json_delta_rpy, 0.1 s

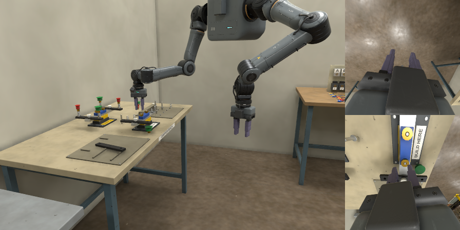R 464 -337 135, 1 0 -100, -78 63 -1, 28. L 301 370 137, 0 0 -100, 30 -96 0, 41. Base. Camera 1145 1121 544, -52 -81 -28, -84 54 -3

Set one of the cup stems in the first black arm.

{"right": {"position": {"x": -15.9, "y": -15.8, "z": 2.0}, "rotation": {"roll": -0.1, "pitch": -0.2, "yaw": 1.9}}}
